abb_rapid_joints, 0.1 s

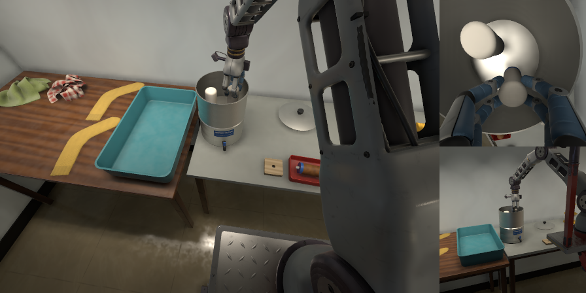R joints -20 47 82 0 50 36, 842 228 252, 1 0 -100, 96 -27 1, 27, tips 19 -21 146, 18 21 146, -18 23 146, -18 -22 146. Torso joints 509. Base. Camera 228 200 729, 57 8 -82, 13 -99 0
MoveAbsJ [-20.4,46.9,82.2,-0.3,50.3,36.1], vmax, fine, tool0;
g_MoveTo 26.6;
Set_thumb [18.8,-21.1,146.3];
Set_index [18.4,21.5,146.1];
Set_middle [-18.4,22.9,146.2];
Set_ring [-18.4,-22.4,145.6];
Set_torso [509.0];
Set_base [0.0,0.0,0.0];

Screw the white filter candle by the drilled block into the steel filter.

MoveAbsJ [-20.3,47.1,82.5,0.2,50.2,63.1], vmax, fine, tool0;
g_MoveTo 11.7;
Set_thumb [17.8,-11.8,143.4];
Set_index [20.4,6.6,141.1];
Set_middle [-16.4,8.2,142.1];
Set_ring [-16.4,-9.5,141.6];
Set_base [0.0,-0.2,0.0];
